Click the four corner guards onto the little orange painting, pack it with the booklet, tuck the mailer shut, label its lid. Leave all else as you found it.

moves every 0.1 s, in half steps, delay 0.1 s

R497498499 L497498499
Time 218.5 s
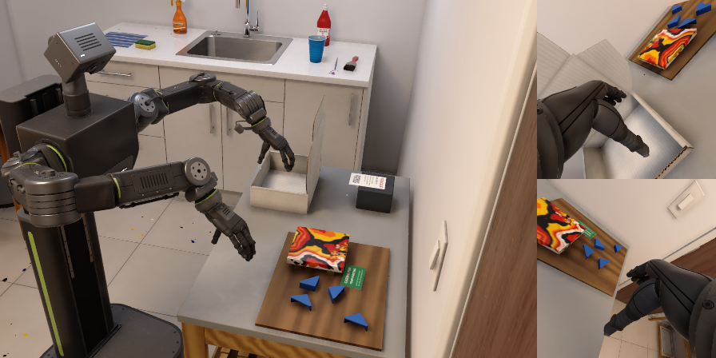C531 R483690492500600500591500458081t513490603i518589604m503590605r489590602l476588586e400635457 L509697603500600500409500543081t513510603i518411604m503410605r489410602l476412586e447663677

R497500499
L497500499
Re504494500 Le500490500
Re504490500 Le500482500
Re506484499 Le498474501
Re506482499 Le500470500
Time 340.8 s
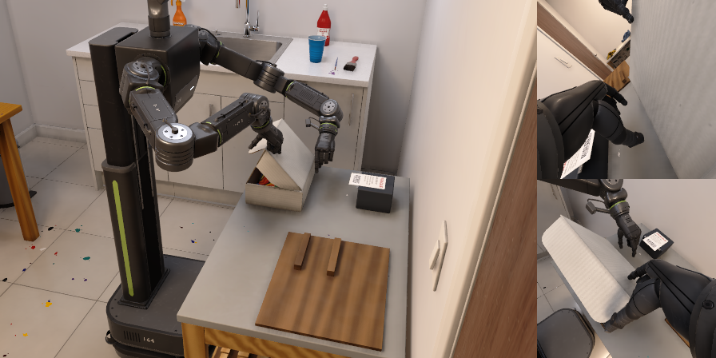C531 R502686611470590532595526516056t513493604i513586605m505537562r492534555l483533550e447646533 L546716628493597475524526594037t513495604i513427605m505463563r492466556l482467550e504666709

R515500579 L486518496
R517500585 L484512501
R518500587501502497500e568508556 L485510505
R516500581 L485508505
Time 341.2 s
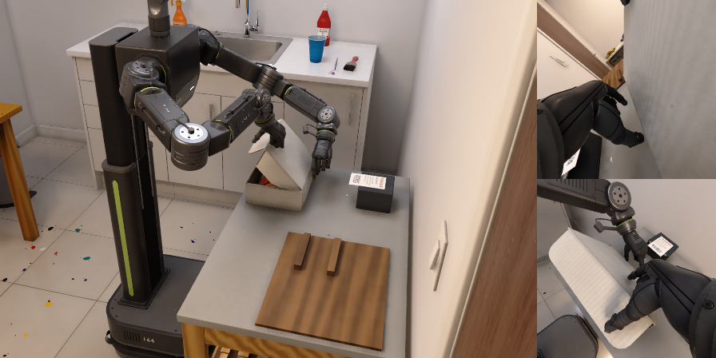C531 R505687623471590533596525514056t513493604i513586605m505537562r492534555l483533550e458649541 L544720627493597475524526594037t513495604i513427605m505463563r492466556l482467550e503668709

R513500567501502496500
R508500550 L490502503
R504500530499502498500
hold
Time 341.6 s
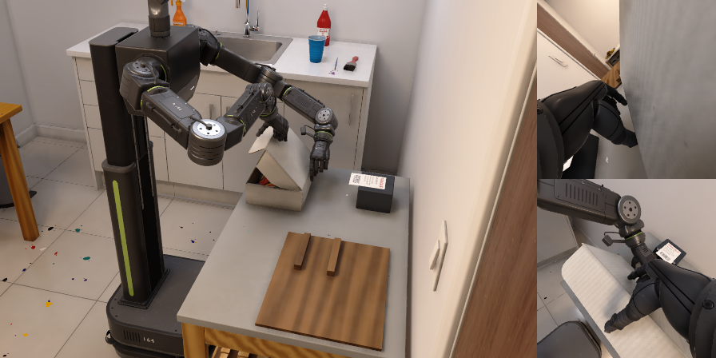C531 R508687633473590534596524513056t513493604i513586605m505537562r492534555l483533550e464649547 L543721628494597475524526594037t513495604i513427605m505463563r492466556l482467550e502668710

hold
hold
hold
R496502501501500496500t500501500i500499500
R492508501500500494500
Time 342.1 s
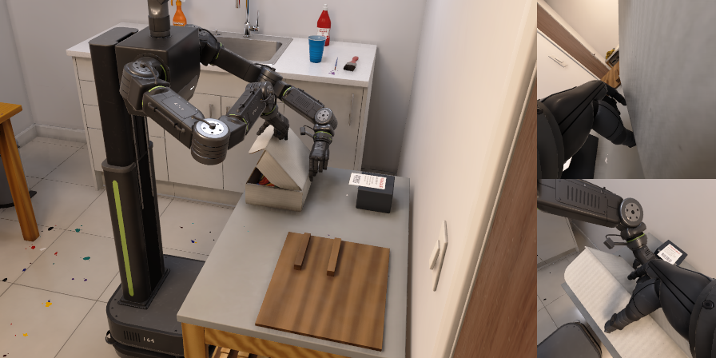C531 R508687634473590534596524513056t513493604i513586605m505537562r492534555l483533550e465649548 L542721628493597475524526594037t513495604i513427605m505463563r492466556l482467550e502668710

R488518502499498485500
R484526501501498479500t500502500i500498500
R482532502501498472500i500497501
R482534504502498468500i500497501
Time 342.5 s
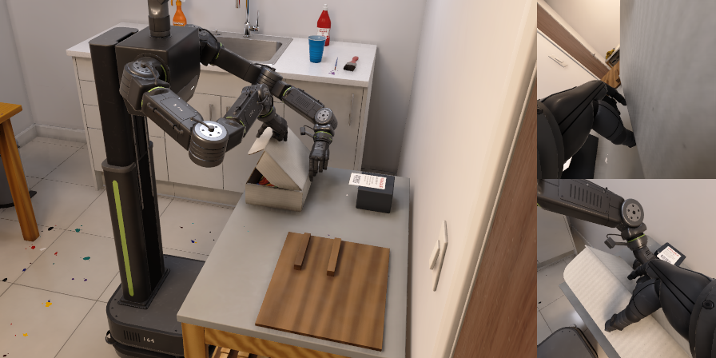C531 R507690634481592534598515514054t513495604i513585605m505537562r492534555l483533550e462653546 L542721628493597475524526594037t513495604i513427605m505463563r492466556l482467550e502668710

R486534502502498468500i499497501
R490532501503496465500t499504500i499498500
R496532499503492465500t499506501i499496501
R499530498503490465500t499507501m500500498r500500498l500500498
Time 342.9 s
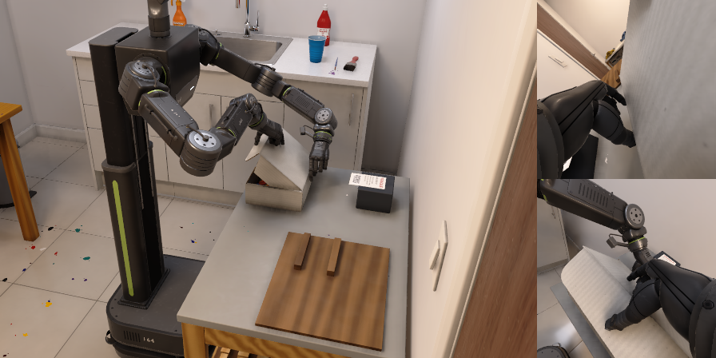C531 R506695635497594535599497515051t513495604i513582606m505537562r492534555l483533550e457659544 L542721628493597475524526594037t513495604i513427605m505463563r492466556l482467550e502668710

R499528498503486465500t499507501i500496501m500500497
R501526497504484467500r500500497l500500498
R501520497503484472500m500500498l500500498
R502514499504488480500r500500498 L498500501
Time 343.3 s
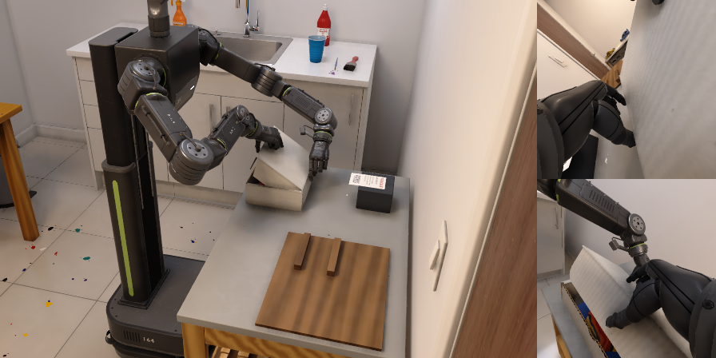C531 R506699634512592537595479522046t514499605i512578607m505537559r492534553l482533548e451663542 L542721628494597475524526594037t513495604i513427605m505463563r492466556l482467550e502668710

R500510500502492487500m500500499r499501498
R500506500
Rm500500499
hold
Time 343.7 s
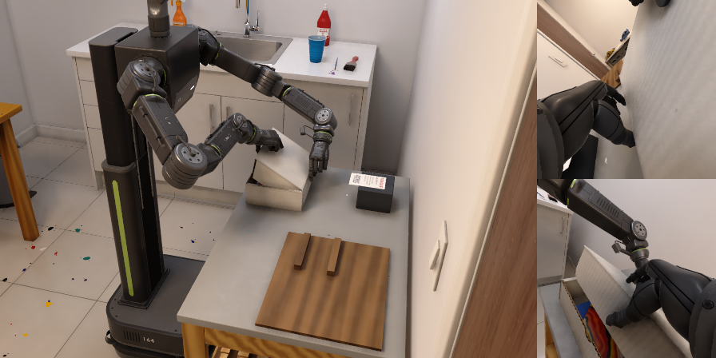C531 R506700634516591539592472526045t514500605i512578607m505537558r491535551l482533546e449664541 L542721627494597475524526594037t513495604i513427605m505463563r492466556l482467550e502668710

hold
hold
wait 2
R498504501501498497500
R494508502501498496500
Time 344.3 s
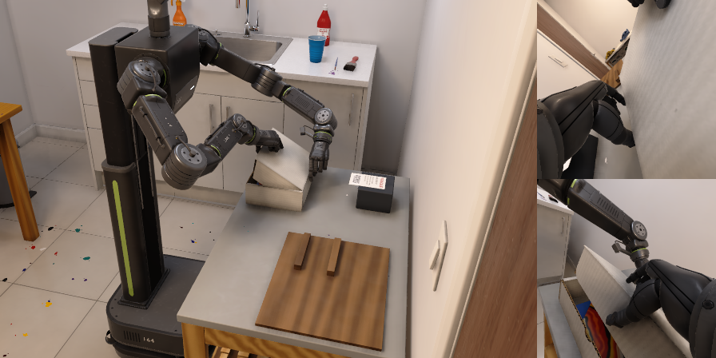C531 R507700634517591539592472526045t515500605i512578607m505537557r491535551l482533546e448664541 L542721628493597475524526594037t513495604i513427605m505463563r492466556l482467550e502668710

R490516501501496491500
R486524502502494487500e478516497
R484530503504492486500i500499500
R482532504503492489500
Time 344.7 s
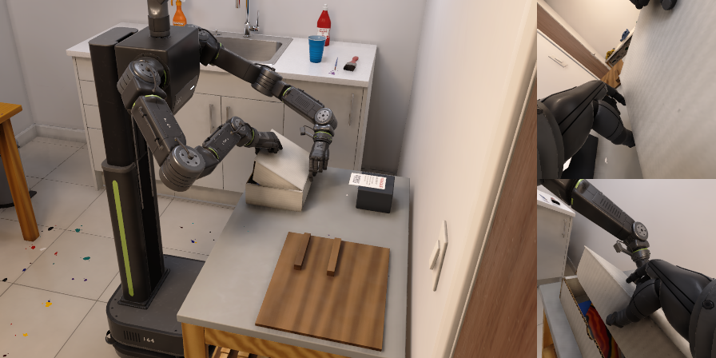C531 R505703635520589540590467528044t514500605i512578607m505537557r491535551l482533546e445667541 L542721628493597475524526594037t513495604i513427605m505463563r492466556l482467550e502668710

R480532504501496496500
R478528505499500503500
R475524508496506514500
R473522509496510520500t499502500
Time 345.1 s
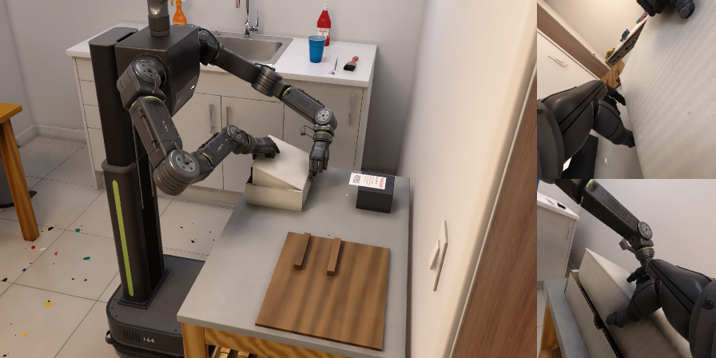C531 R503708635521589541589465530046t514501605i512581606m505537557r491535551l482533546e443670541 L542721627493597475524526594037t513495604i513427605m505463563r492466556l482467550e502668710

R478522509494510521500t499501500i501495501
R482526508495508518500t500501500
R485530505t500501500
R489534504
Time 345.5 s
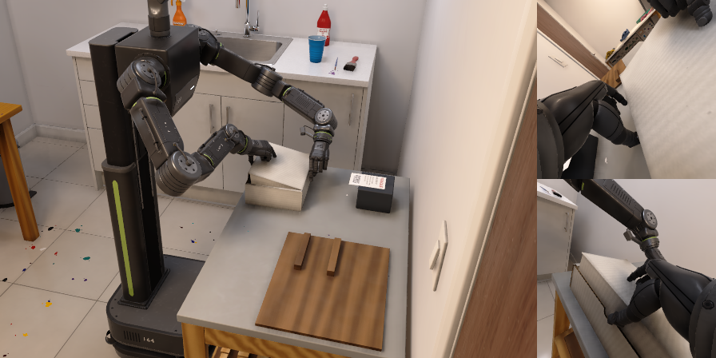C531 R500711636514592538594475525044t513502605i512582606m505537557r491535551l482533546e444671543 L542721628493597475524526594037t513495604i513427605m505463563r492466556l482467550e502668710

R492530502
R494524502500500500500t500501500
hold
R496508501i501495500
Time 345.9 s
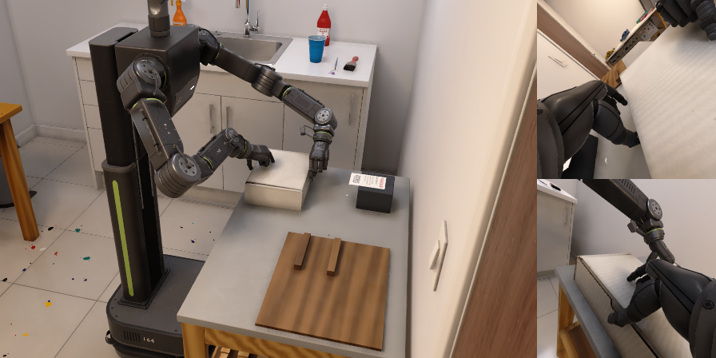C531 R498716636513592537594477525043t513503605i512581606m505537557r491535551l482533546e443673544 L542721628494597475524526594037t513495604i513427605m505463563r492466556l482467550e502668710

hold
Ri500494500
Rt500502500i500493501
hold
Rt500502500
hold
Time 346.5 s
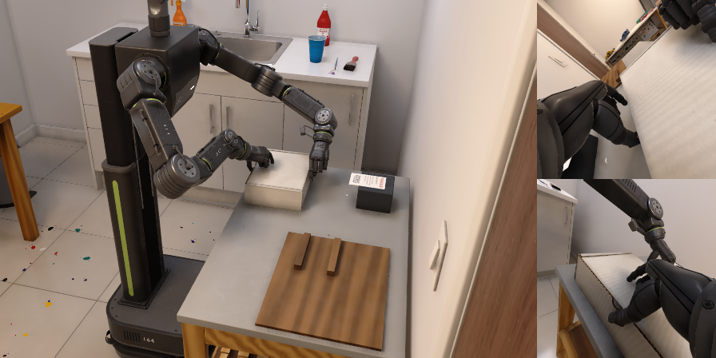C531 R498716637513592538594476525041t513505605i513580605m505537557r491535551l482533546e443674544 L542721628493597475524526594037t513495604i513427605m505463563r492466556l482467550e502668710

Rt500501500i500494501
R498498501 L498496501
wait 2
Ri500495500
hold
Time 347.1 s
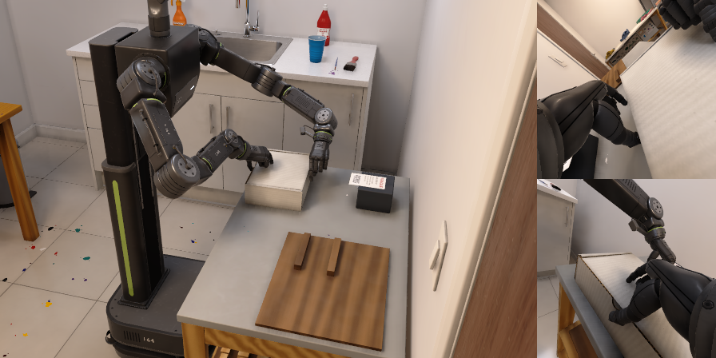C531 R498716637513592538594476525038t513506605i513577605m505537557r491535551l482533546e443674544 L542721628493597475524526594037t513495604i513427605m505463563r492466556l482467550e502668710

Rt500501500
Rt500502500i500496500
R498492501i500495500 L500494500
R498480501t500502500 L502488499
R498460501t500496500i500499500m500500505r500500502l500500502 L506472498
R498442501 L510456497
R498440501 L510438499
